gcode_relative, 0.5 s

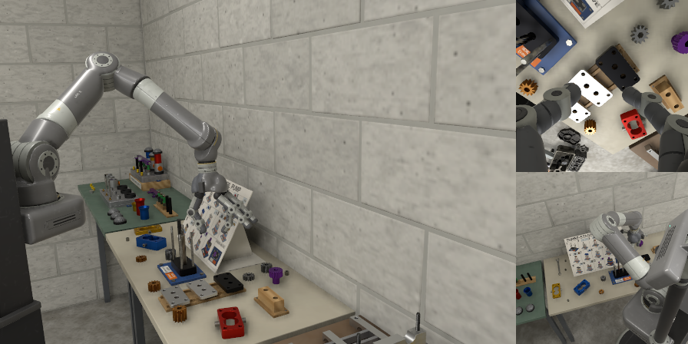R 420 -335 186, -5 -9 -99, 21 -97 8, 49, tips 0 -37 176, 30 124 157, 0 35 178, -30 124 157. Base. Camera -707 -1123 645, 86 47 -21, 48 -88 -3

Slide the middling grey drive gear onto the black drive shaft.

G91 G1 X13.0 Y-27.7 Z-13.5 A-0.2 B-0.1 C20.7 S49.7
